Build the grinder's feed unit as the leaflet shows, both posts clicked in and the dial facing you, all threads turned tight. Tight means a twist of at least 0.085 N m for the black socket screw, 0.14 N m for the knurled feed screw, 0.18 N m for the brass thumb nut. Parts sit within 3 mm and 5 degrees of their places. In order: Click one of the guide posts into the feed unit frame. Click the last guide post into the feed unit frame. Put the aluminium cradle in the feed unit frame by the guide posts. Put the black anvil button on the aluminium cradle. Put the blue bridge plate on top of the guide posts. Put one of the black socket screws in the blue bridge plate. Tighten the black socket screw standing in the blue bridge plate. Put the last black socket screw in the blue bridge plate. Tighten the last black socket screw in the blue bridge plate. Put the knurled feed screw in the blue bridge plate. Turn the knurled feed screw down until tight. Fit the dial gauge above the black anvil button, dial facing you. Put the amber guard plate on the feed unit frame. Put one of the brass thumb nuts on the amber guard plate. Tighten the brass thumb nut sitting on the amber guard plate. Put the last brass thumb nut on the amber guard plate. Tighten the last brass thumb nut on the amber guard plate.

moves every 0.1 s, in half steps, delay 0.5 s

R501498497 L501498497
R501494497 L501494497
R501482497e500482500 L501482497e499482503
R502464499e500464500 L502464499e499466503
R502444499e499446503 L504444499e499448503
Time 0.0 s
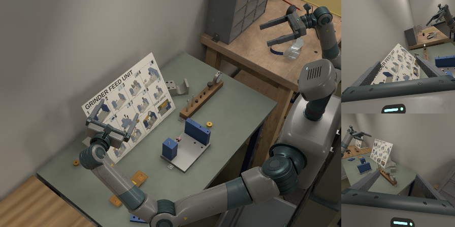C549 R621805633407535488492511599128e720857630 L467801513524517595593523472128e511843423

R504430499e500432506 L504430499e497436503
R503428497e498430507 L503428497e497434503
R501434497e499434504 L501434497e497436503
R501438497e499440503 L501440497e499440503
R501442497e500442500 L501442497e499442503
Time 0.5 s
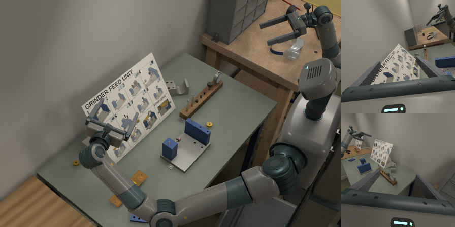C549 R621801633407535488492511599128e720852630 L467798513524517595593522472128e511839423

R501442497e500442500 L501440497e499442503
R501444497e499444498 L501444497e501444502
R501454497e501454491 L501454497e503450501
R501470497 L502470499
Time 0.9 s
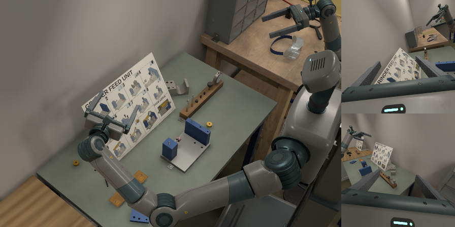C549 R621791633407535488492511599128e720842631 L467788513524517595593523472128e511829423

hold
hold
hold
L501496497
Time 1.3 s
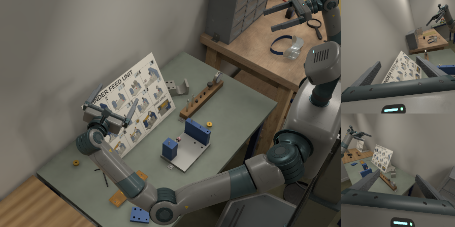C549 R621783633407535488492511599128e720835631 L467780513524517595593523472128e511822423

hold
R501496497
R499498496498498501500
R494500496496496501500e491504503
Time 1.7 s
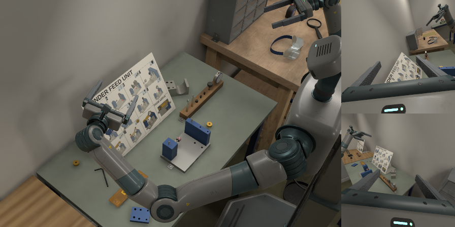C549 R621780633407535488492511599128e720832629 L467777513524517595593523472128e511818423

R492502494494496502500e485506505
R489502493494494502500e479510507
R485502492492492501500e478510510
R482502489490490501500e474510511
R479502488490490501500e470510512
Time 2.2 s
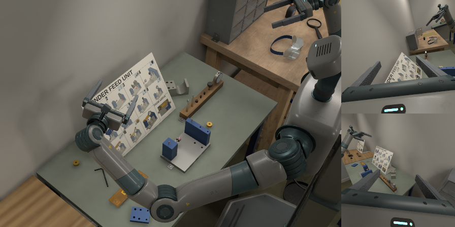C549 R621780633407535488491511599128e720832630 L467776513524517595593523472128e511818423

R477504487488488502500e466512511
R472504484488488502500e462514513
R469504483486486503500e458516512
R464502480485484501500e453512518
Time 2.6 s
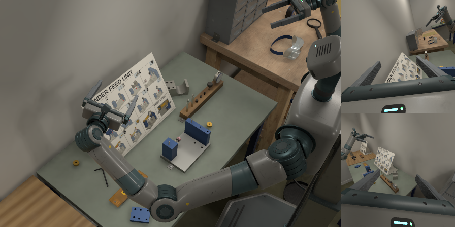C549 R618780632407534482487516598128e717833631 L467776513524517595593523472128e511818423

R461502477485482501500e449512517
R458500474484480501500e443512519
R456500470484478501500e439512518
R454498469484476501500e435510520
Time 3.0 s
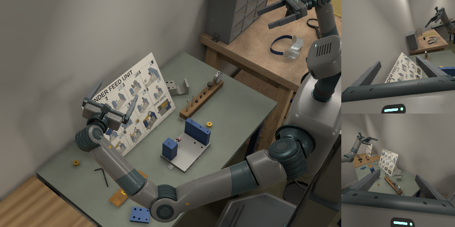C549 R614781630409531474481522596128e711836633 L467776513524517595593523472128e511818423

R451496466485476499500e429506522
R447494461485474499500e425504523
R442494458484474497500e422500524
R438496453486472496500e417498524
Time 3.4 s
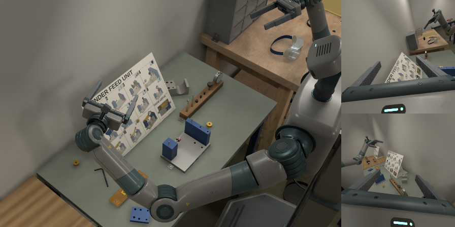C549 R608782627411529464472529592128e705837635 L467776513524517595593523472128e511818423

R435496450488472496500e413496523
R430500443492472494500e408494520
R425504439494472494500e403492518
R420508432495472491500e400488517
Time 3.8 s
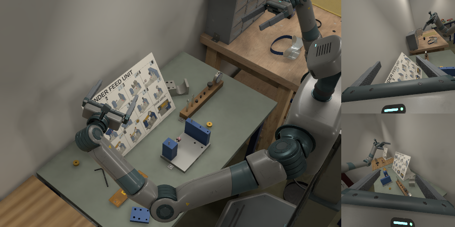C549 R600782622417525450460537584128e695838638 L467776513524517595593523472128e511818423

R415514429499472490500e397486514
R413518424503472489500e394482512
R413524415507474489500e393478508
R413528411511474490500e394474506
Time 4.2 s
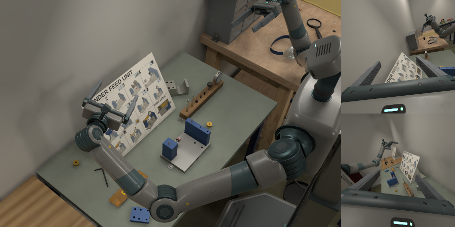C549 R588782613428524435448544573128e678838642 L467776513524517595593523472128e511818423

R417530403513474489500e394470504
R420532400515474489500e393464502
R426534398519474487500e395458502
R430538399521476489500e396450499
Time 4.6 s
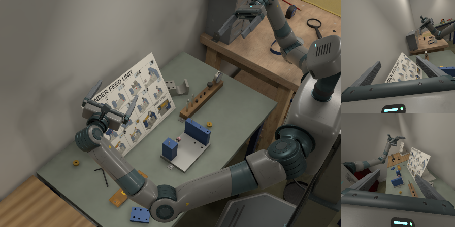C549 R574785602441528424440547564128e662835644 L467776513524517595593523472128e511818423

R437540399525476487500e400444498
R442544401527478487500e403440495
R449546405530478488500e406436491
R456550412532480489500e410432490
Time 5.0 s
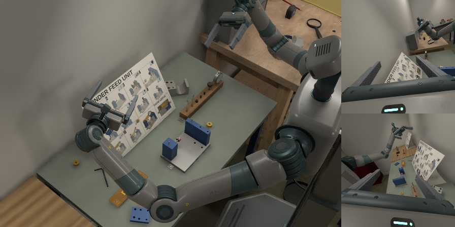C549 R561790587455537419434547559128e645829645 L467776513524517595593523472128e511818423

R462554418532480489500e416428488
R465556427534482489500e420424487
R470558436537482490500e425422485
R476560447539484491500e428420482
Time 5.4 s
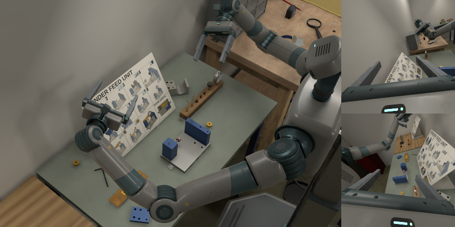C549 R551797571469551420430544556128e630820645 L467776513524517595593523472128e511818423

R479562456539486491500e437420483
R483562468539488491500e441420480
R485560480539490491500e447420480
R486558490540490493500e453422480
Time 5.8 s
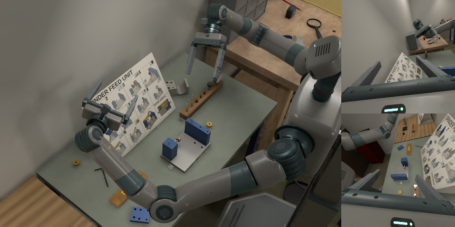C549 R545805559481567428426539555128e617809643 L467776513524517595593523472128e511818422

R487554500538492494500e459422480
R491552510539494495500e461424477 Le497496505
R491548518536494494500e465428478 Le497498505
R492544526537496496500e469434477
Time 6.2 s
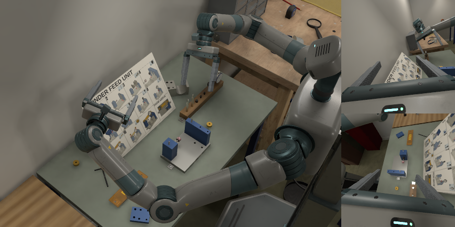C549 R541815553490581443424531557128e608796640 L467777513524517595593523472128e511818422

R493538530534496495500e473432477
R494534534533498497500e478434478
R495528535531498498500e480442479
R496524537529498499500e482446479
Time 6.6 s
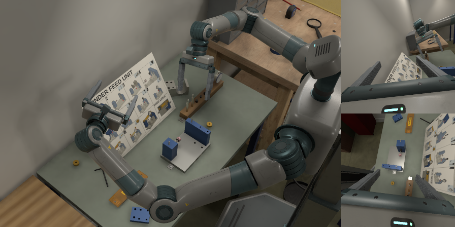C549 R539824553495592460422521559128e602784637 L467777513524517595593523472128e511818422

R496520539527498497500e485454482
R496516539525500498500e488458483
R498512537521500499500e488464483
R498510532518500498500e491470486
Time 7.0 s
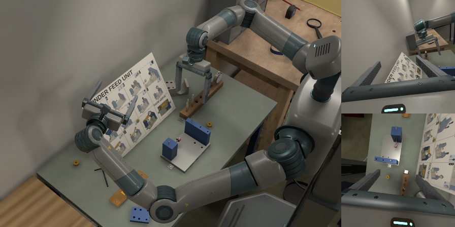C549 R537830557498597475422514560128e599776634 L467777513524517595593522472128e511818422

R499506528515500499500e491474486
R501506523513500500500e494478489
R502502518510500499500
R503502514506500500500
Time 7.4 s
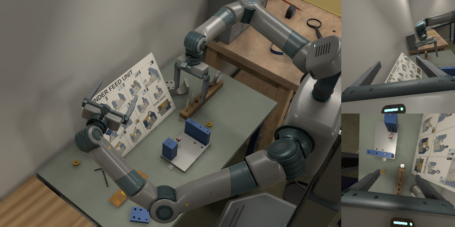C549 R536833563499599489421506561128e597768631 L467776513524517595593523472128e511818422

hold
hold
hold
hold
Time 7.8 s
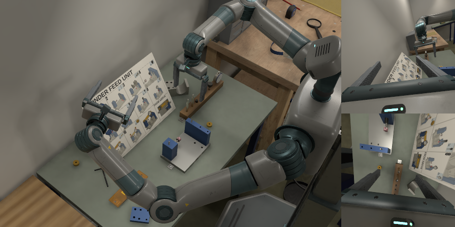C549 R536835568500600498421501562128e596762629 L467777513524517595593523472128e511818422

hold
hold
R504496501
hold
R506496500
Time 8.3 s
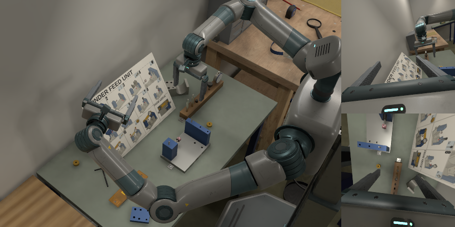C549 R536835569500600500421500562128e596762629 L467776513524517595593523472128e511818422

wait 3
R503514501500500500460
R503530501500500500460
R503542501500500500460
R503544501500500500460
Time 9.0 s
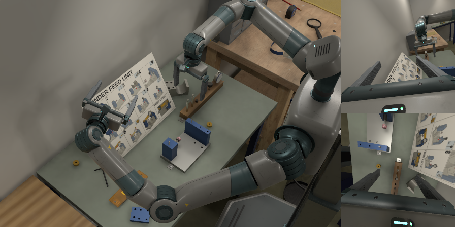C549 R536835569500600500421500562128e596761629 L467776513524517595593523472128e511818422

R504536501500500500460
R504526501500500500478
hold
hold
hold
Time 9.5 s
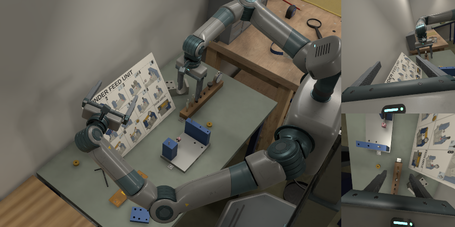C549 R536839569500600500421500562067e595765629 L467777513524517595593522472128e511818422

hold
R502518499
R502538499501500502492
R502552499
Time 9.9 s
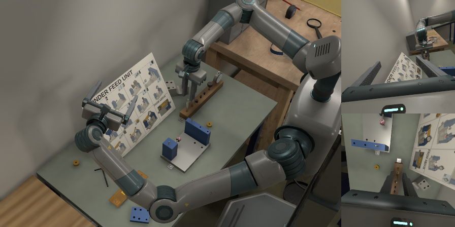C549 R536843569500600500421500562030e595767630 L467776513524517595593522472128e511818422

R502552499501500502495
R504542499500500500500
R504530499
Re494506496
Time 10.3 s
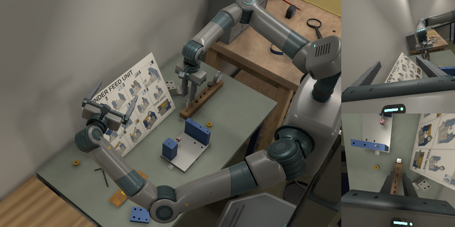C549 R536844569500600500421500562030e595767630 L467776513524517595593523472128e511818422

R503506501
hold
R503500501500500500480
R503498501
